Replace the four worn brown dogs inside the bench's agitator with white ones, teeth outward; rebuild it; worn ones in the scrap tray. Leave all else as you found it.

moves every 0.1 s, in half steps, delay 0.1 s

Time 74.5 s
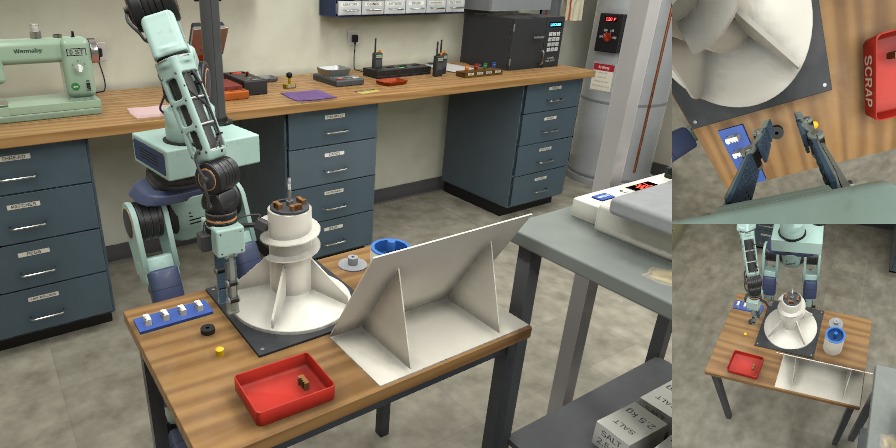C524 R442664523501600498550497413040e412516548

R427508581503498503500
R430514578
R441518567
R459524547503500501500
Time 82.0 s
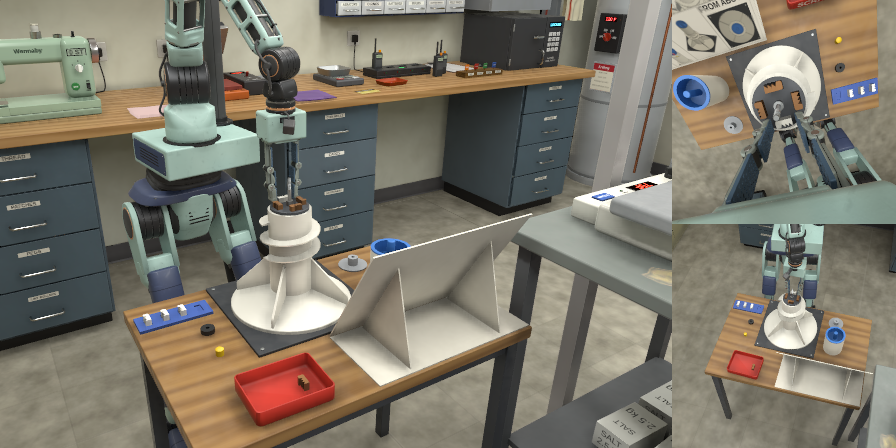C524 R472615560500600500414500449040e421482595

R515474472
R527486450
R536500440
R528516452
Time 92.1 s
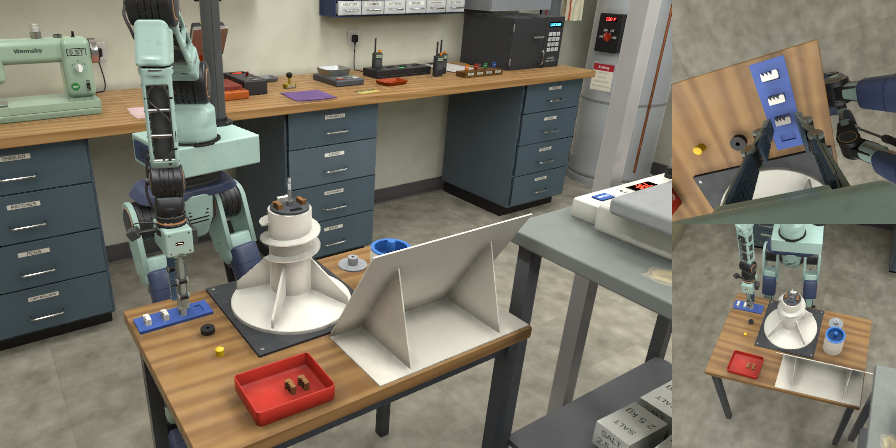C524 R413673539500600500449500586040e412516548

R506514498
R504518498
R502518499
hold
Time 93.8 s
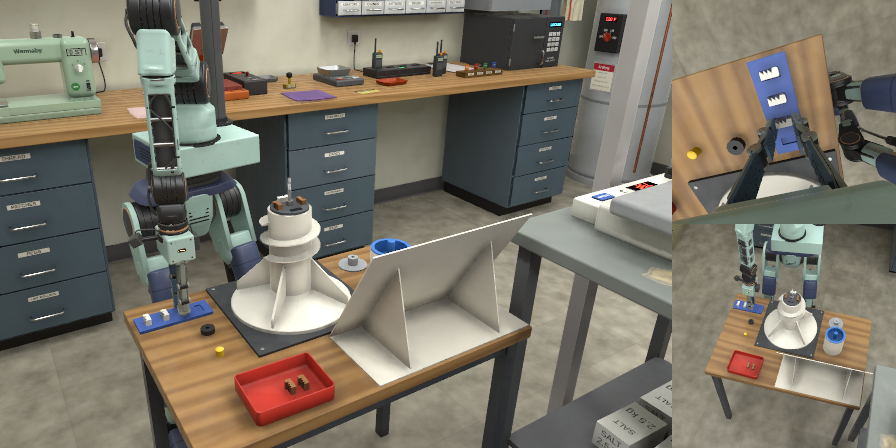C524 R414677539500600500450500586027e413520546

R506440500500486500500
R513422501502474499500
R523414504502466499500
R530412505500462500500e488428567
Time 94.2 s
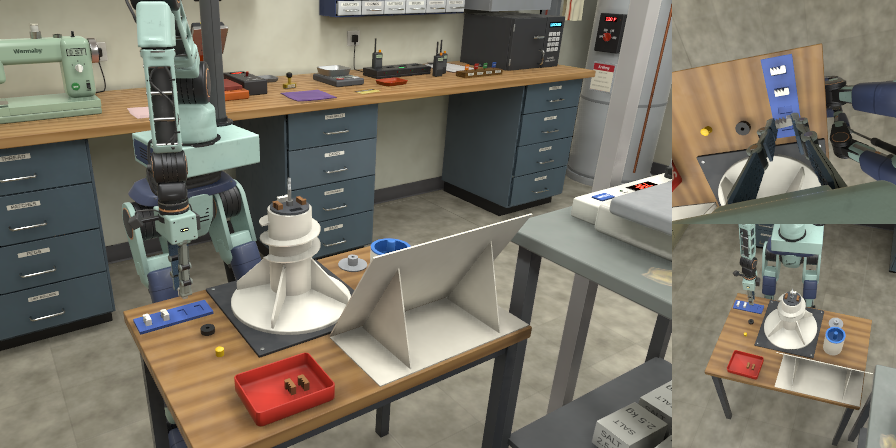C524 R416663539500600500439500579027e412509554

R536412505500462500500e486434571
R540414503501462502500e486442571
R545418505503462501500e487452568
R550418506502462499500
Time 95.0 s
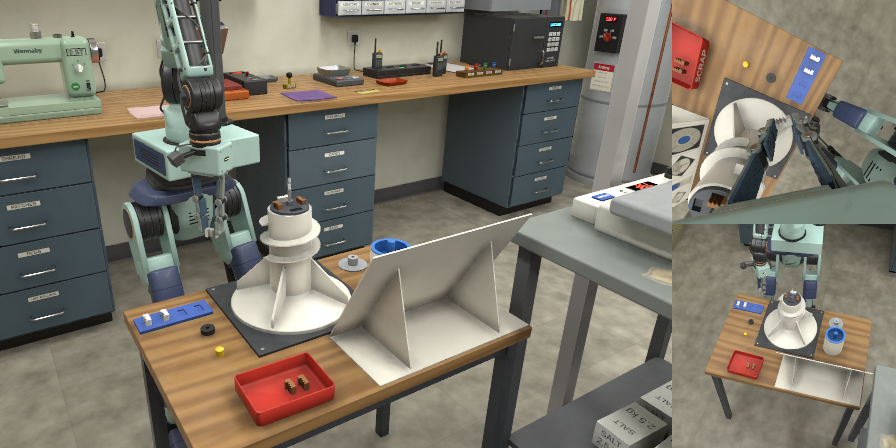C524 R435626542499600500405499532027e409485584

R565430506501462497500
R568432507502462499500
R572436507500462500500
R575438509500460500500
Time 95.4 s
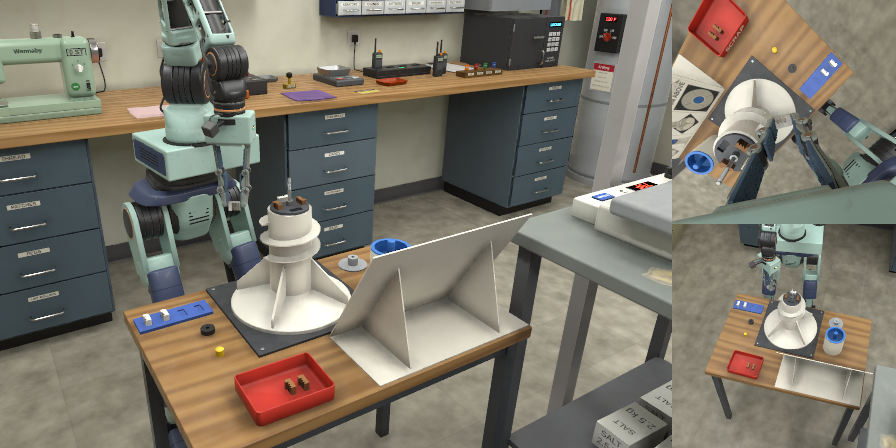C524 R449611543500600500400500503027e411481594

R577444508502462499500
R578452507502462499500
R583468507500462500500
R585486508500464500500
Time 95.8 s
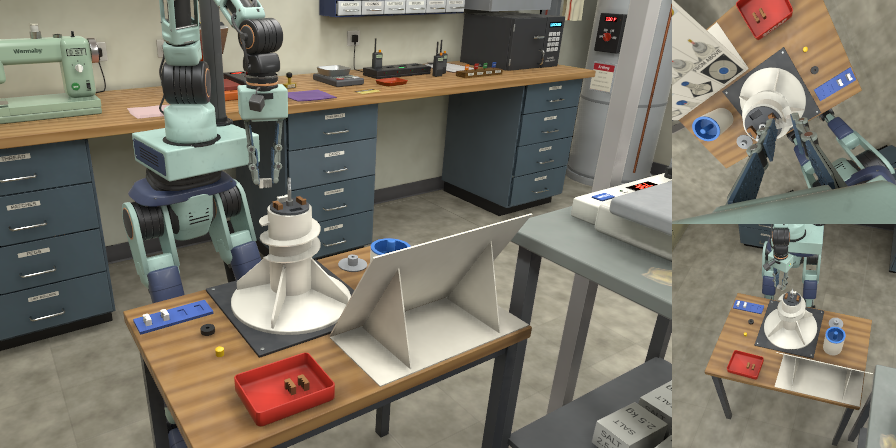C524 R466599545500600500404500474027e413480597

R570520508501468497500e516518448
R550548506501470497500
R524552501499480498500
R509544501499490498500
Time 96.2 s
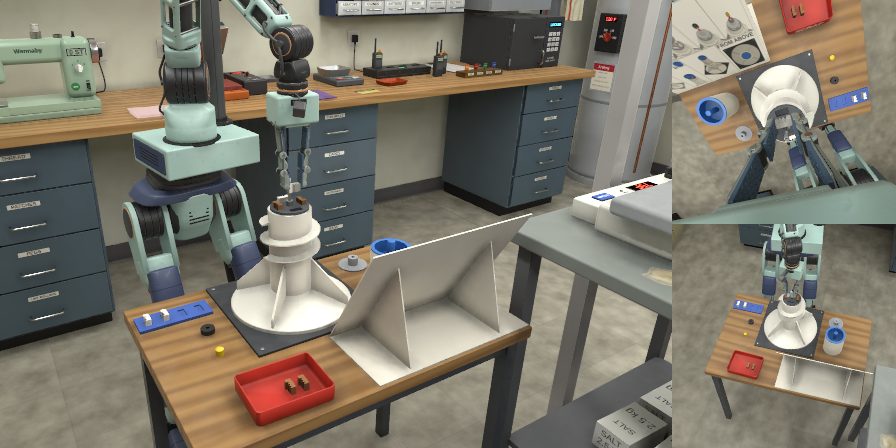C524 R480605547500600501412500452027e418484587

R501536502
R498528501
R500516500
hold
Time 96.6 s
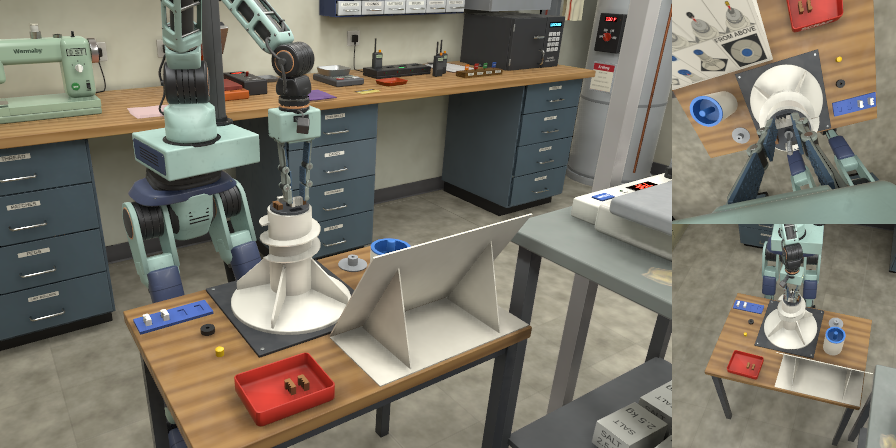C524 R480612547500600500414500450027e420487582

hold
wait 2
R498502501
R497504499
R499508498
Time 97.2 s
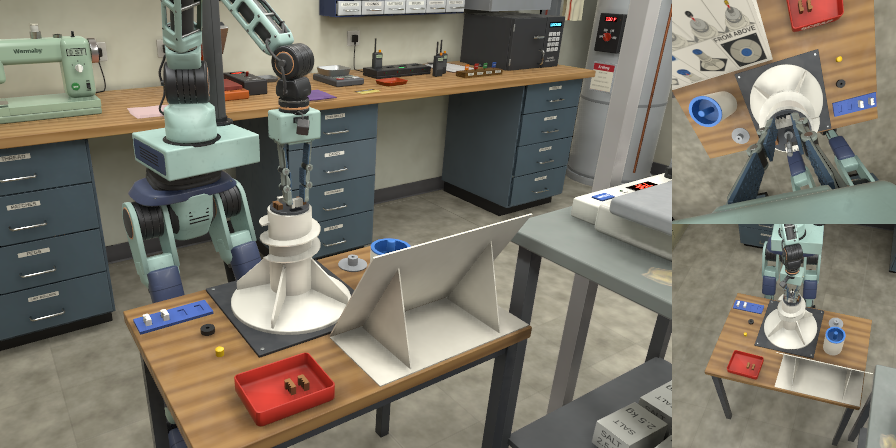C524 R480612547500600500414500450027e420487582

R500510500
R501510502
R500510500
R500510500
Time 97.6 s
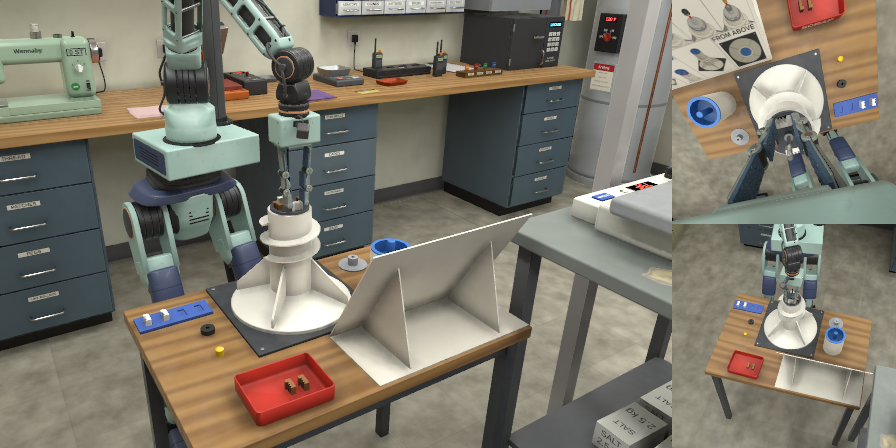C524 R480614547500600500414500450027e421488580

R500510500
hold
hold
R500500500500500500513
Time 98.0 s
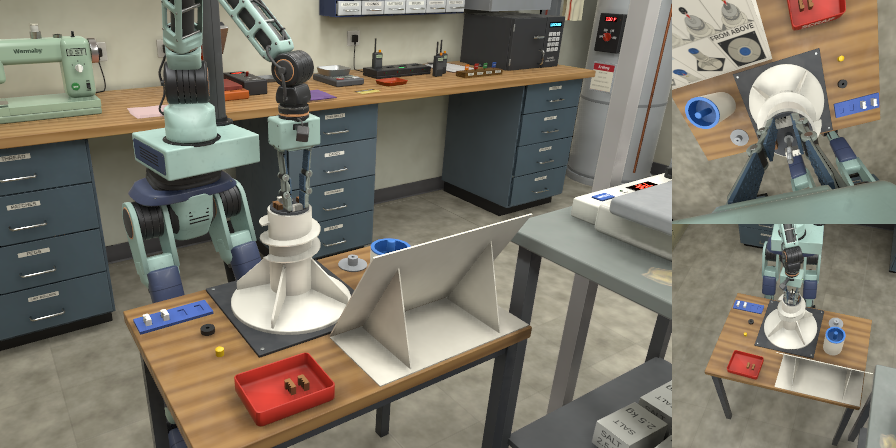C524 R480616547501600500414501450027e421488580

hold
hold
hold
hold
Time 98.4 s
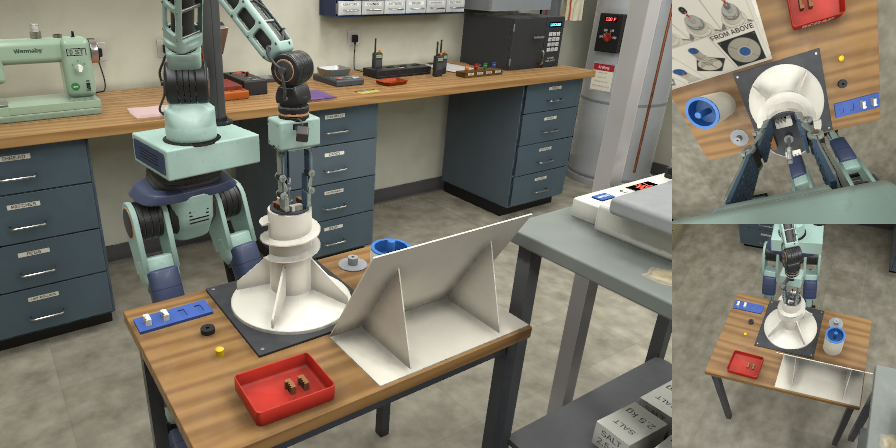C524 R480616547501600500414501450040e421488580

hold
R500486500
R500474500
R498474501500508500500
R496482500501518502500
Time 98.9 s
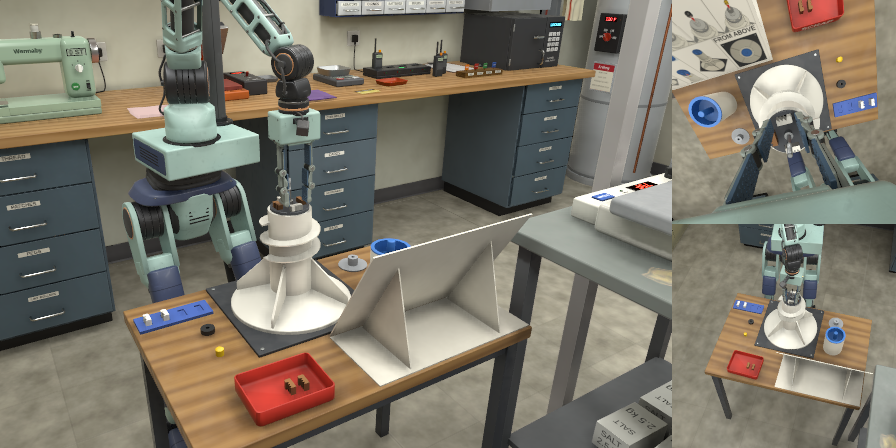C524 R480612547501600500413501450040e420487581

R496488500500528500500
R494492502500534500500
R491496504500538500500
R490496502500538500500
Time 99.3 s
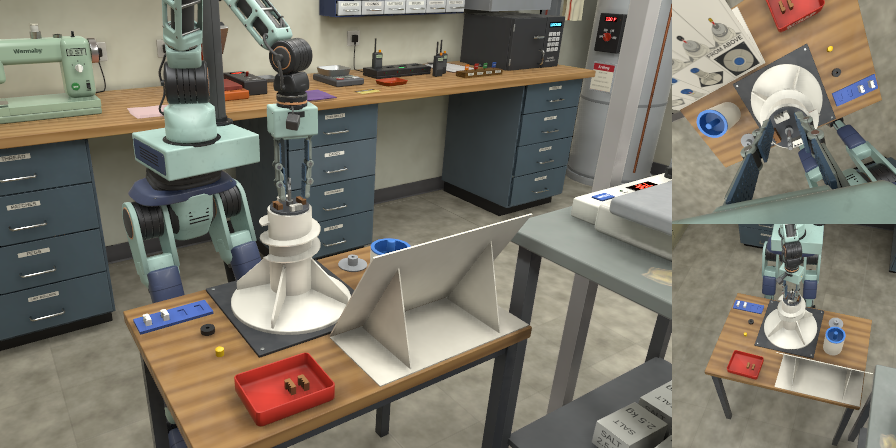C524 R479610547500600500404500471040e420486585

R492496501500536500500
R492496501500538500500
R493498503500538500500
R491498504500538500500
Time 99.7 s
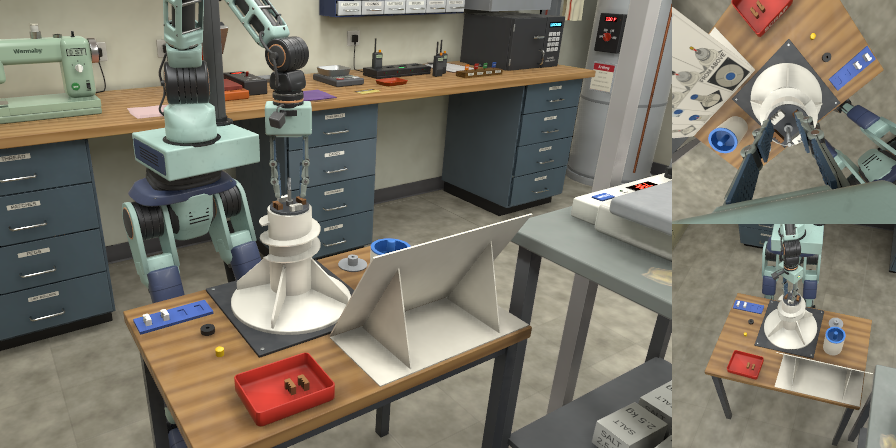C524 R477609548500600500400500499040e421484588

R491500504500538500500e496498506
R490500502500538500500
R489500500500538500500
R492500501500536500500
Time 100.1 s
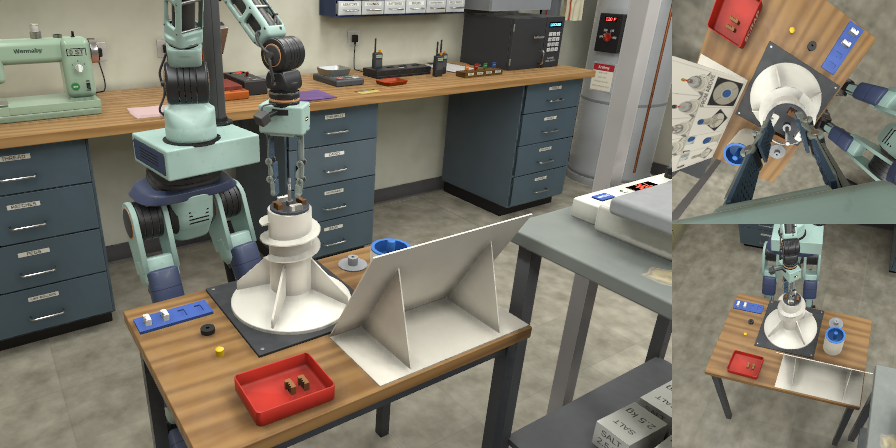C524 R475609548500600500404500528040e420484590

R493500503500536500500
R491502504500538500500
R491502504500538500500
R490502502500538500500
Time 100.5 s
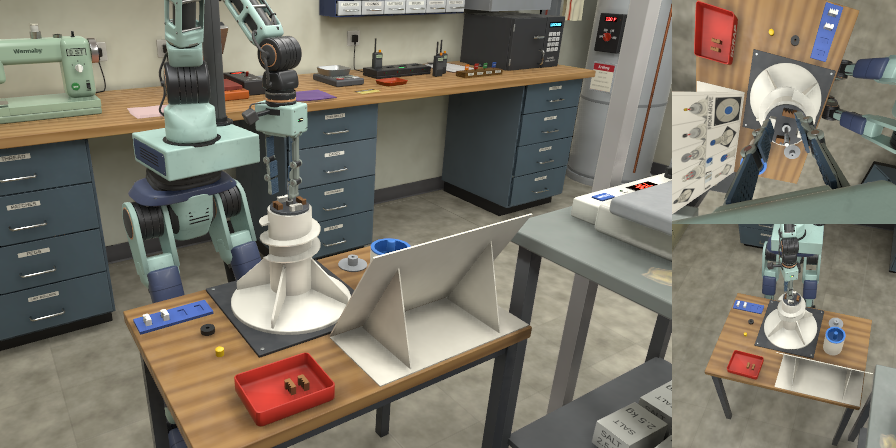C524 R473609549500600500416500554040e421483592

R492502501500536500500
R492504501500536500500
R493506503500538500500
R493508503500536500500
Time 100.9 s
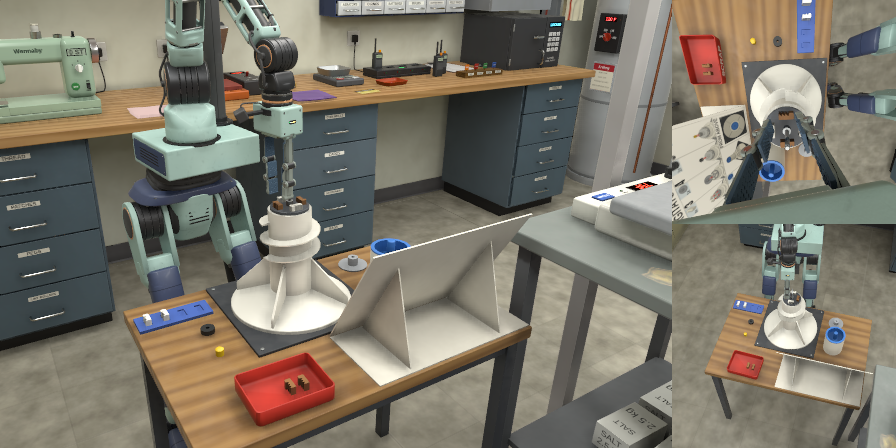C524 R471610549500600500435500576040e421482594

R494512502500526500500
R496518500500518500500
R498524501
R500524500
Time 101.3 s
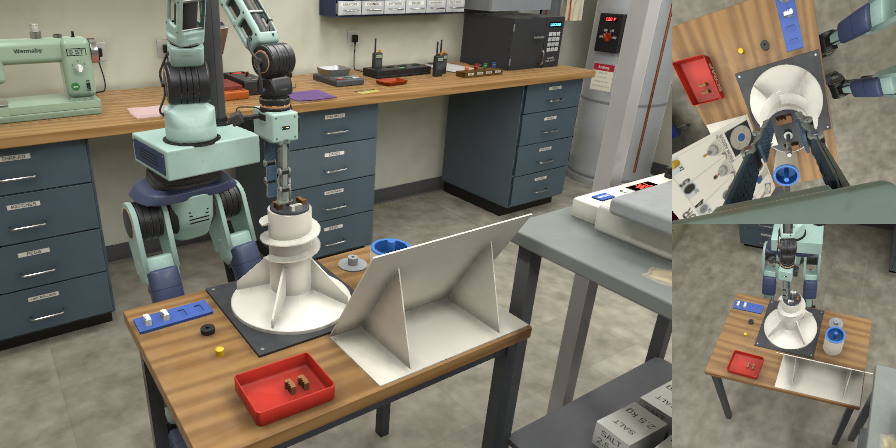C524 R470613550500600500450500586040e422483593

R500514500
hold
hold
R498500501500500500475
hold
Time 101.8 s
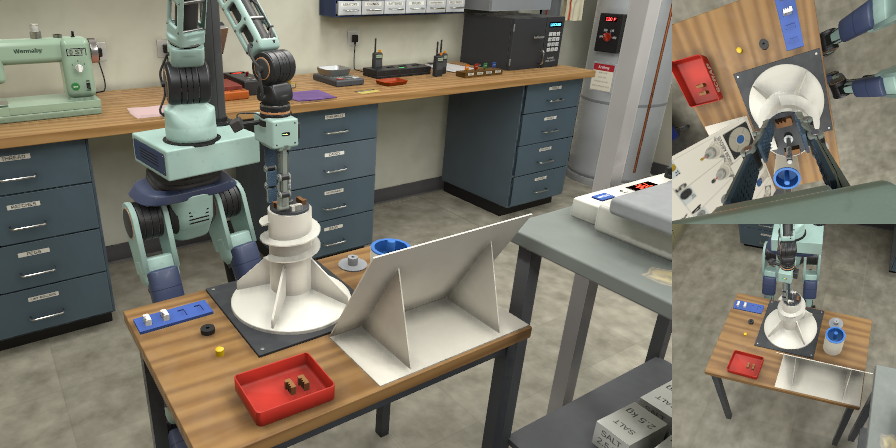C524 R470616550500600500449500586040e423484591

R500500500
hold
hold
hold
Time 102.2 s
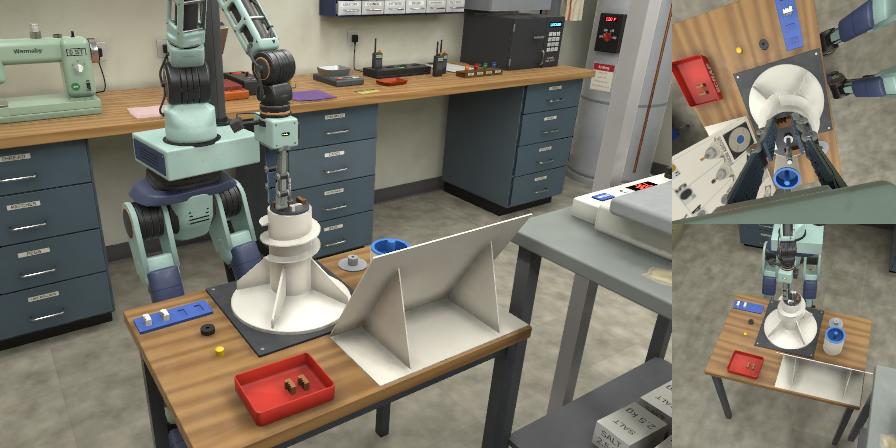C524 R470616550500600500449500586027e423484591

hold
hold
R500486500
R499470498
R500464494
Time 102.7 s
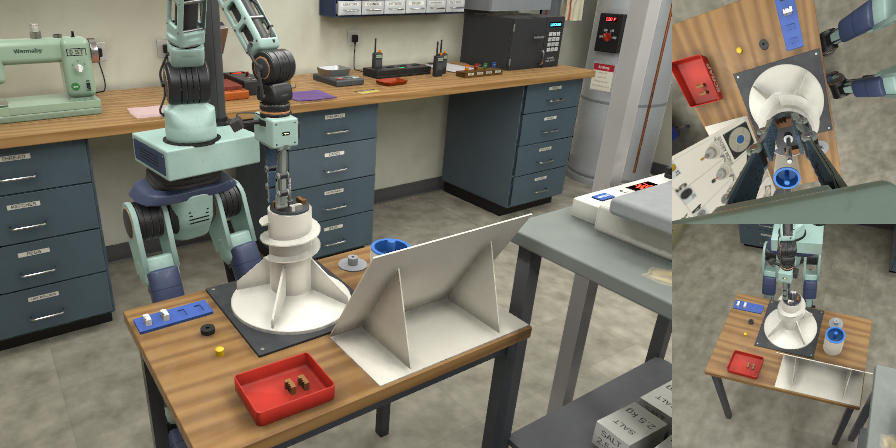C524 R470615550500600500449500586027e423483592

R502466484
R503484455
R503506428500502500500
R504526410499502498500e509530427
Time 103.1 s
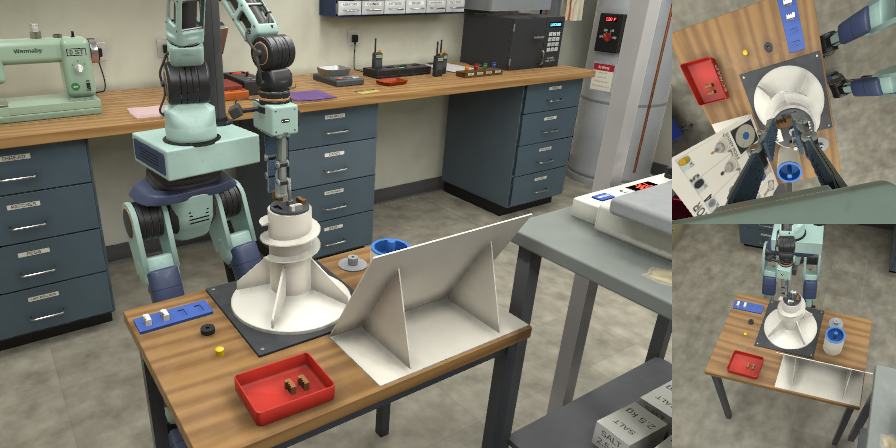C524 R470608545500600500449500586027e421483593

R506534403e510538423
R504540399e514544423
R505544401496502500500e516550427
R506548403
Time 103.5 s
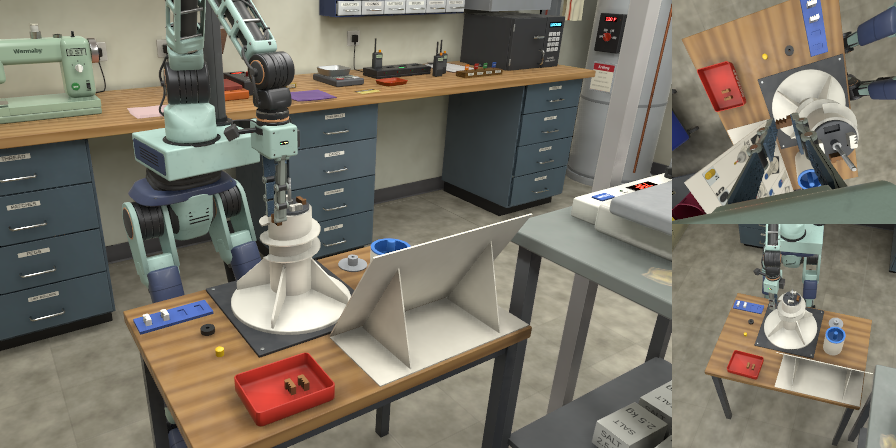C524 R471615524501600500450500587027e424491576

R505550405
R507554405495500498500
R505558405
R504560410
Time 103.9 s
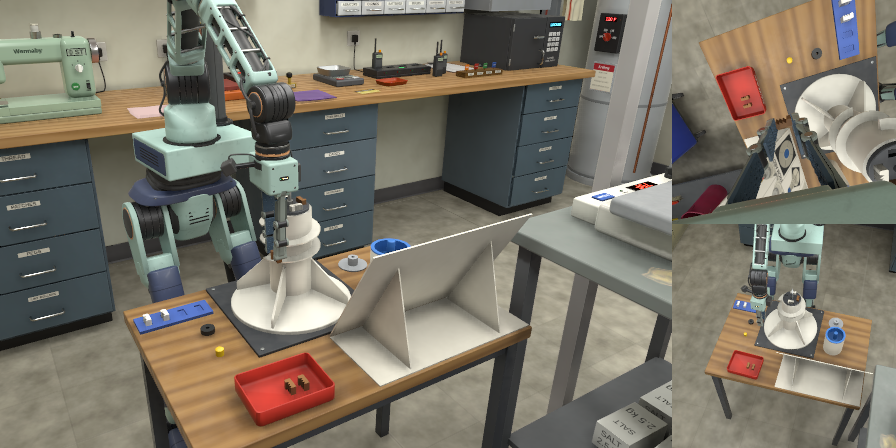C524 R473626503501600499451501587027e428504560

R506564413496502500500
R507570415
R506576420495500498500
R506582429
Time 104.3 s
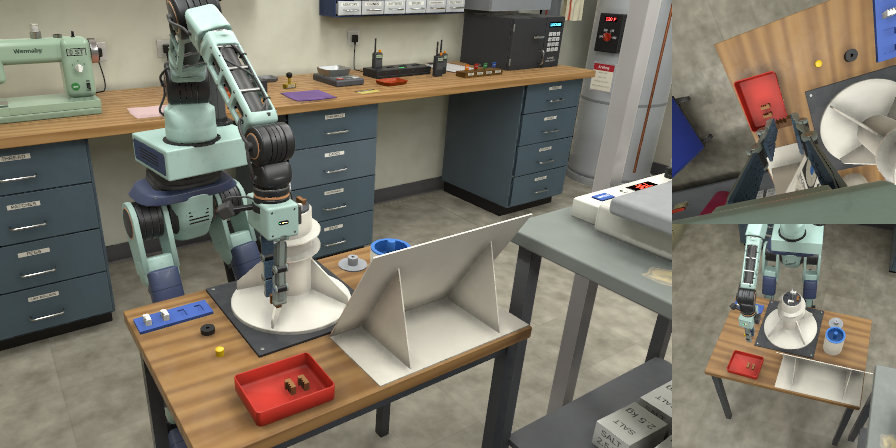C524 R474640484501600498452502588027e432523548

R505586438495502498500
R506586457
R507582474
R504562488e502554488
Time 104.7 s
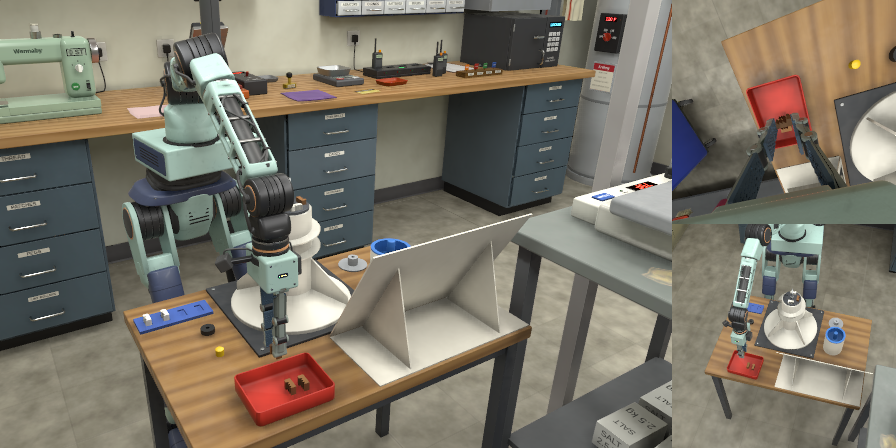C524 R474659471502600496453504588027e435544540

R503538497
R502516499
hold
R500500500
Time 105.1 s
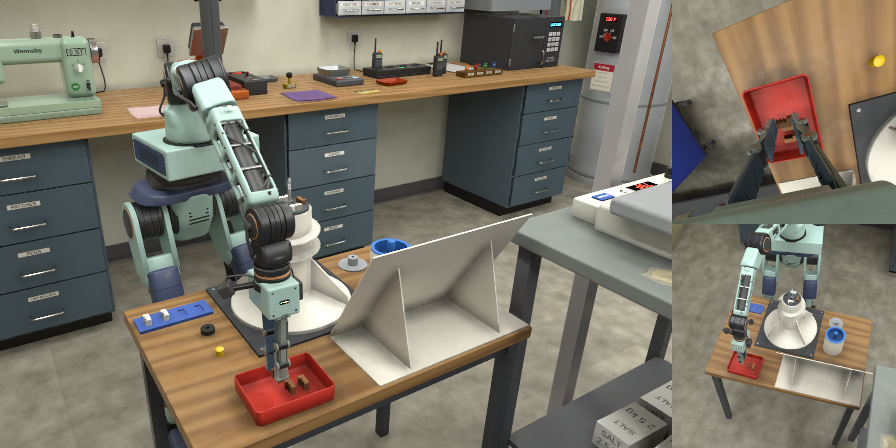C524 R475668469502600495453505588027e436552538

hold
R500502500
R500512500
R502522499
R502532499
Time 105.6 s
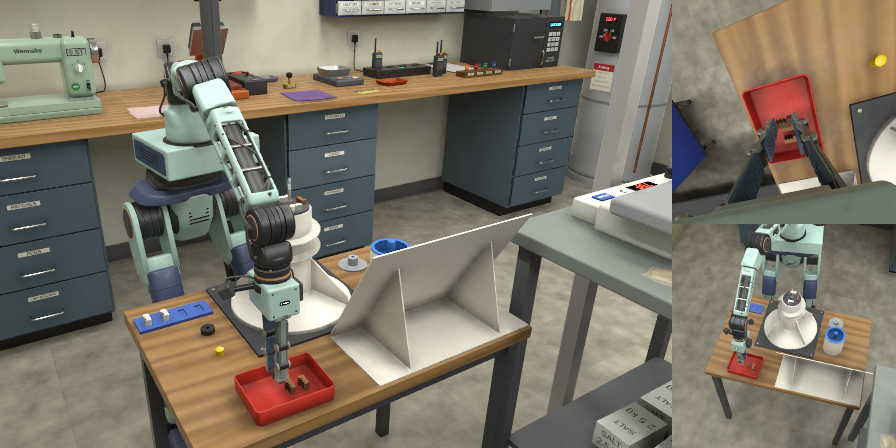C524 R475669469502600495453505588027e436553538

R500536500
R500530500
R500520500
R502508499
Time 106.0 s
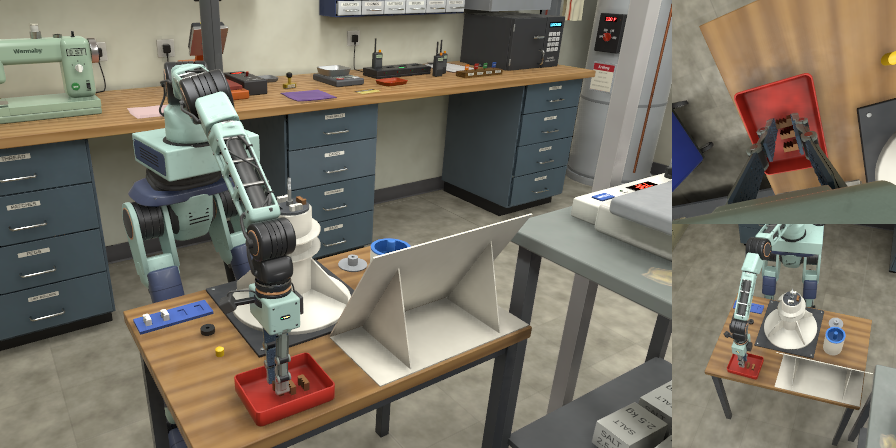C524 R475676470502600496453505588027e437559537

hold
hold
hold
R500500500500500500513
hold
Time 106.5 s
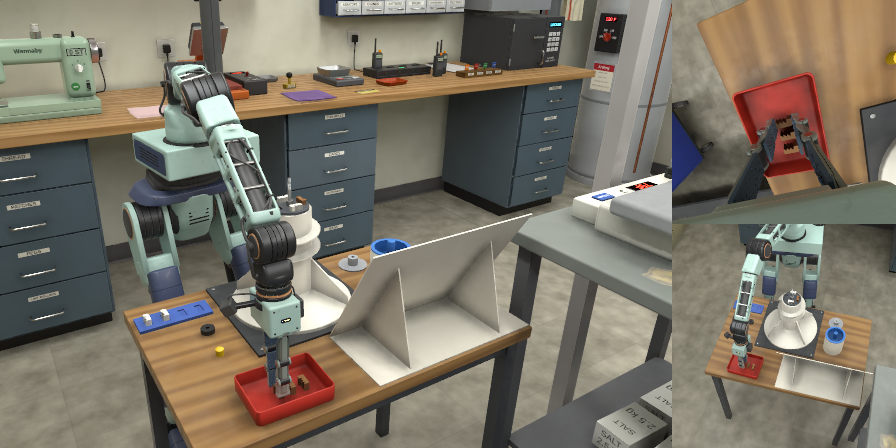C524 R475677469502600495453505588027e437560537

hold
hold
hold
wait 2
R500484500
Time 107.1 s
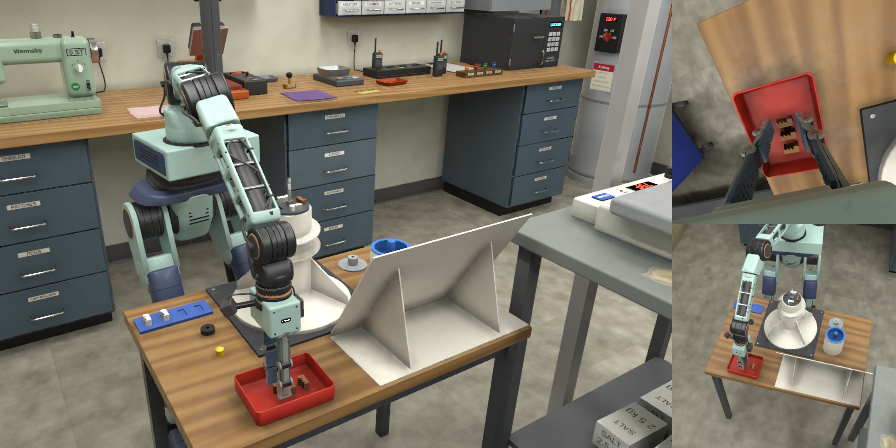C524 R475677469502600495453505588040e437560537

R500468500
R498460501
R492464507
R475474523
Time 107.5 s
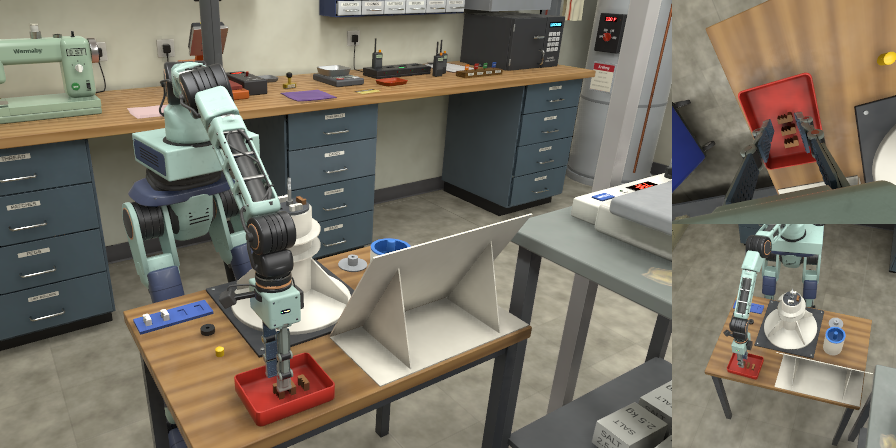C524 R475672470502600495453505588040e437555538

R455484542
R433490559503498501500
R423494570e450426510
R415496578
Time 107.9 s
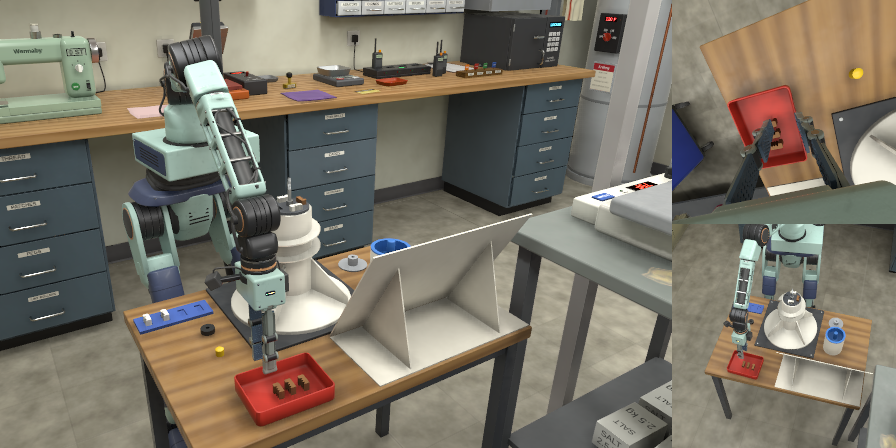C524 R466668478502600495452505588040e431541539

R418496579504498500500
R418500581
R416500580
R418500579503498503500
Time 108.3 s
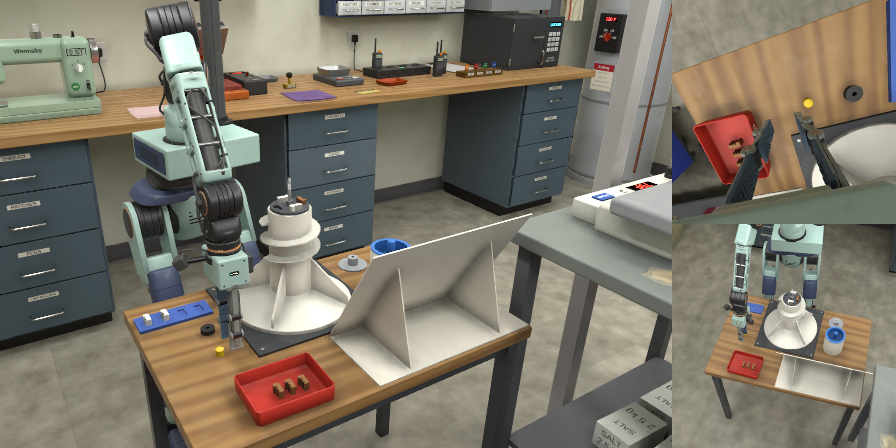C524 R448667494502600496451504587040e421526543

R418502579505498502500
R419504576
R417502577e455474516
R418502579503498501500e457476515
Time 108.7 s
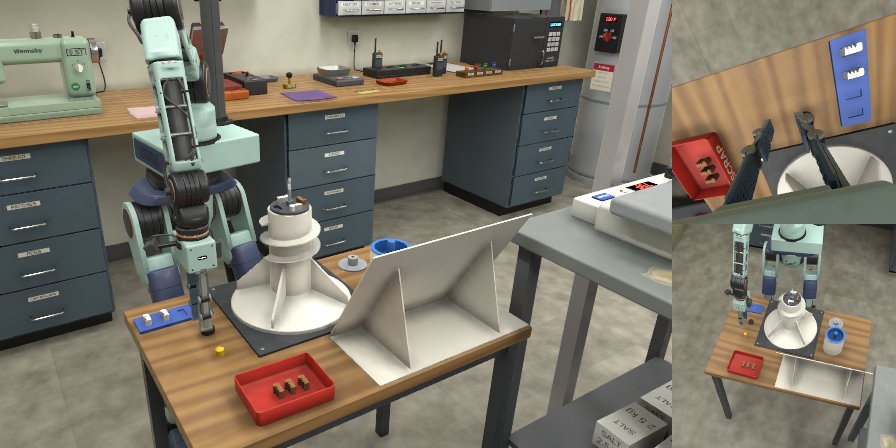C524 R430667511501600498451503587040e413517547

R421504575503498503500e462482513
R425508571e465488510
R434510561503500501500e470494506
R453512543e480502499
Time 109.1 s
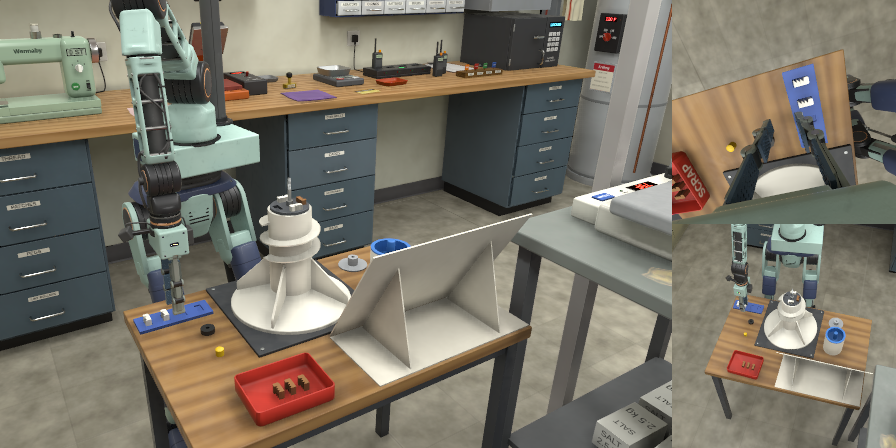C524 R412668527500600499450501587040e404513550

R473516524503500501500e493510494
R490522513
R497524503
hold
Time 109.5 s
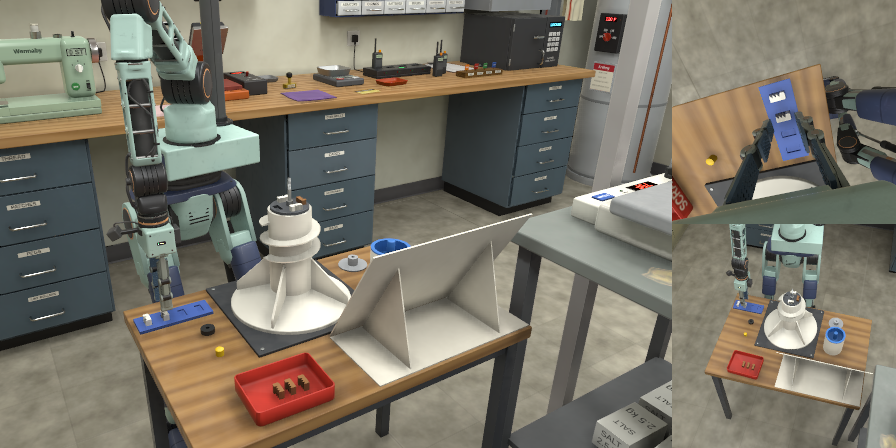C524 R405672534500600500450500586040e401515549

R500504500
R500500500
hold
R500502500
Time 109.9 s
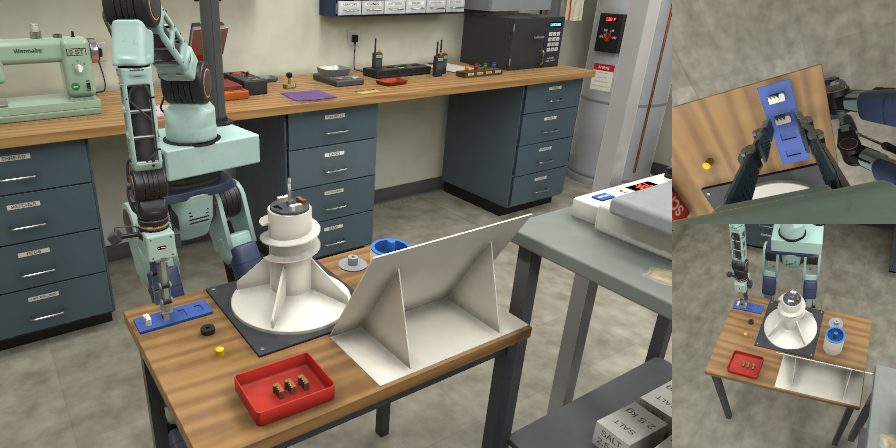C524 R405673534500600500450500586040e402516548

R500508500
R501514497
R501518497
R499518498
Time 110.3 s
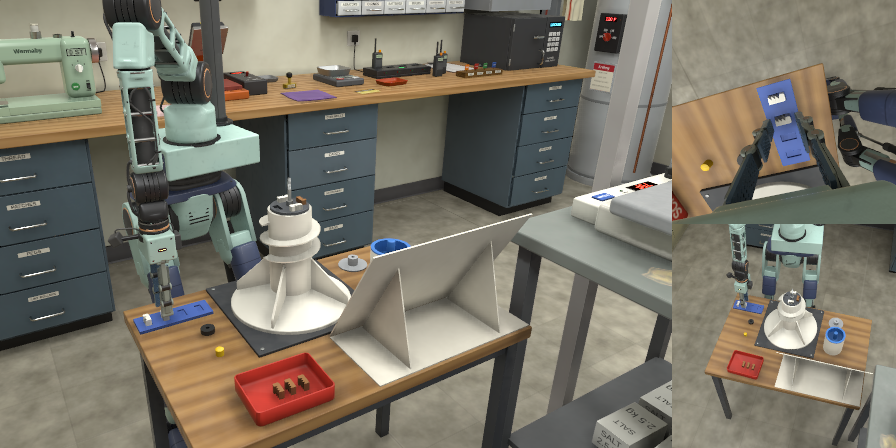C524 R405675534500600500450500586040e403518547

hold
R500504500
hold
hold
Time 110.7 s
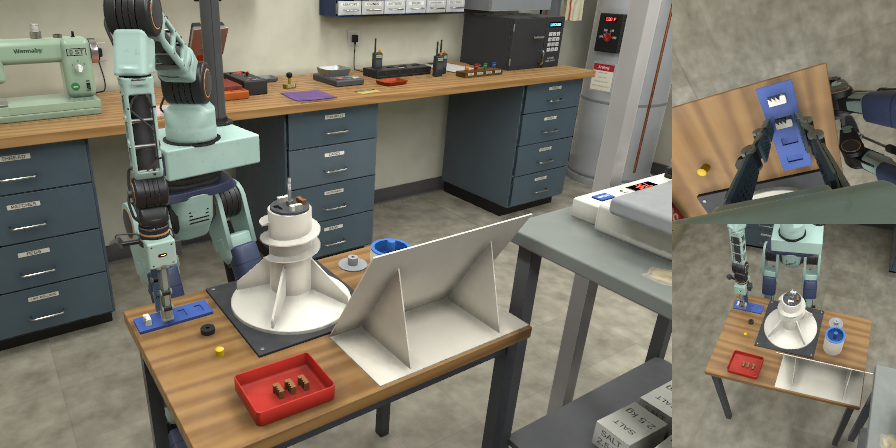C524 R405678534500600500450500586040e403520545

R500500500500500500475
hold
hold
hold
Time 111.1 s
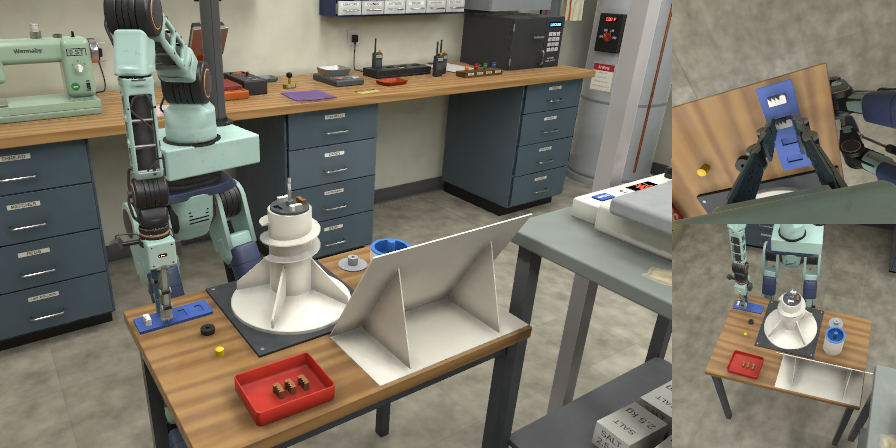C524 R405678534500600500450500586028e403520545

hold
hold
hold
hold
R500484500
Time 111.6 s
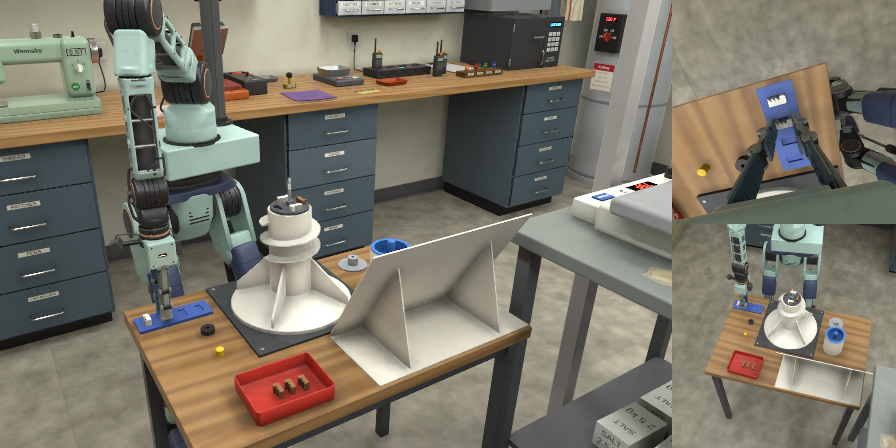C524 R405678534500600500450500586027e403520545

R503464501
R510436503
R517414504
R531402507
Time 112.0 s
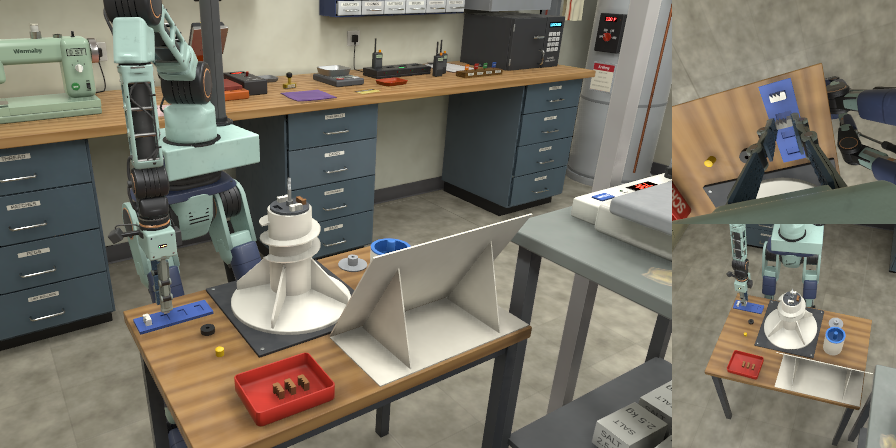C524 R406670534500600500450500586027e402513550

R546404512
R557404513
R564410515
R571416516e513450570
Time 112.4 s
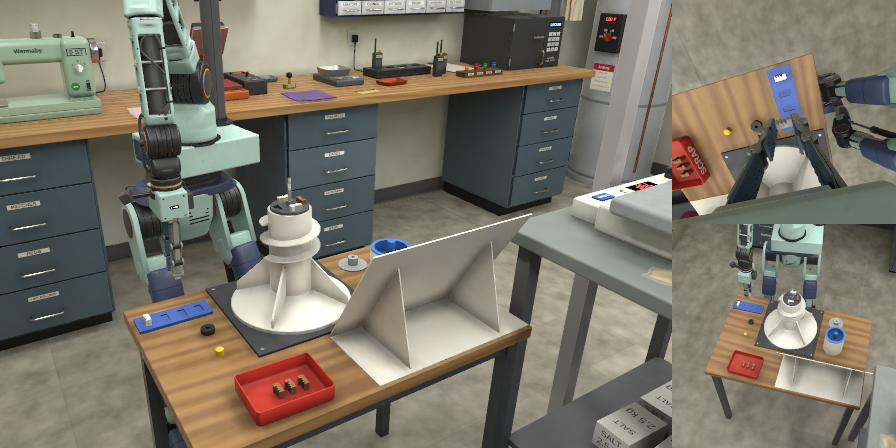C524 R415648536500600499450500586027e404496566

R578420518
R581424519
R586430519
R590432520
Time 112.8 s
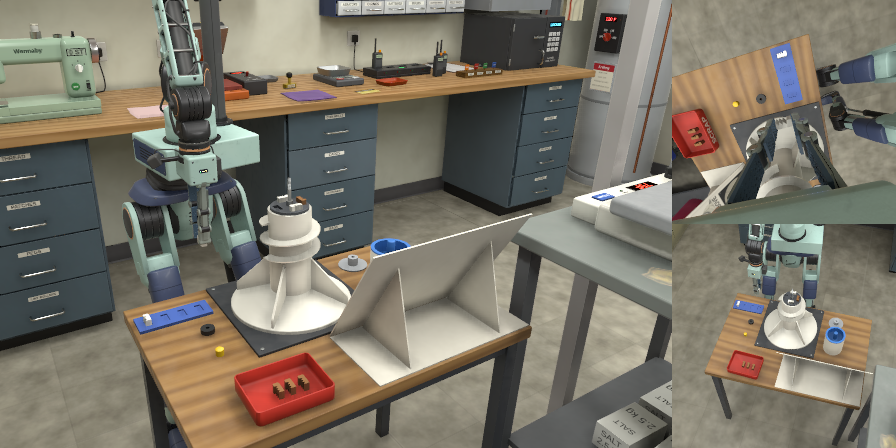C524 R431631540499600499450500586027e409486582

R593436521
R594438520
R593446521
R590456520
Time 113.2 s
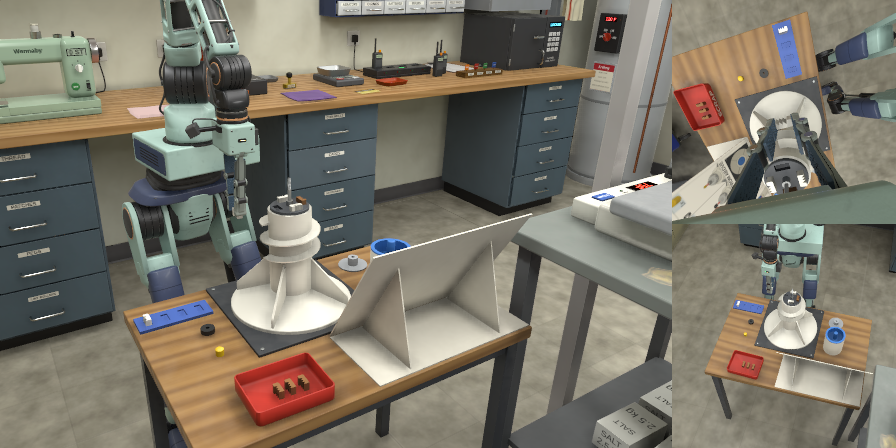C524 R451616545499600500450500586027e414482593

R586464519
R562484514
R535504507
R516518502
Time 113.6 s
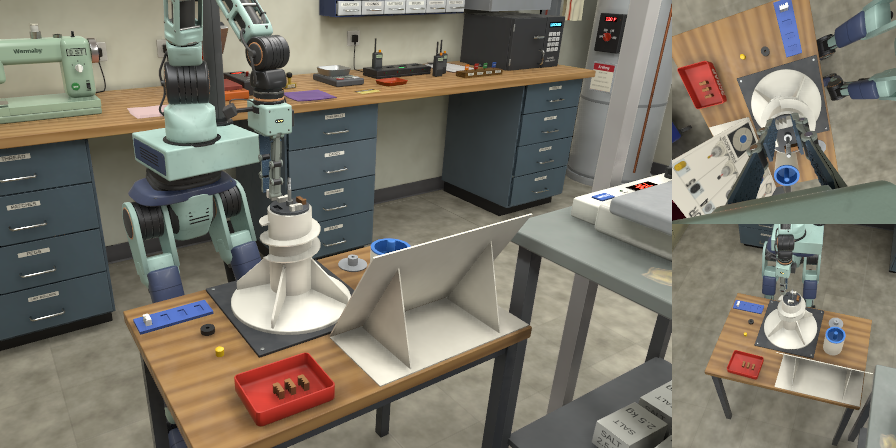C524 R468609549499600500449500586027e419482595

R504522500e501506480
R500516500
R498506501499500498500
hold
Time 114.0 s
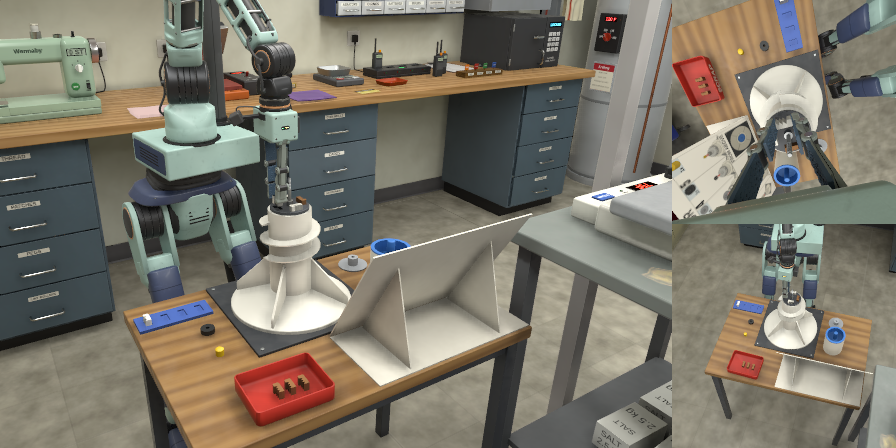C524 R470612549500600500449500586027e420483591

R500500500
hold
R500504500
R500508500
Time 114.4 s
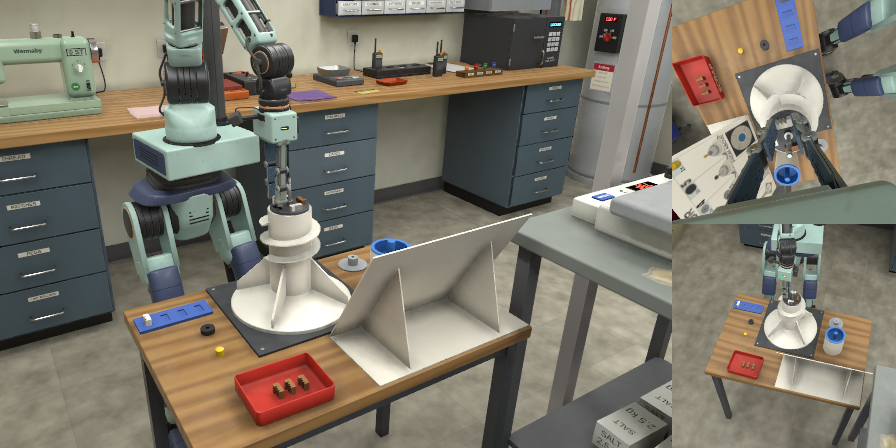C524 R470613549500600500450500586027e420483591

R500512500
R500512500
R500512500
R500510500
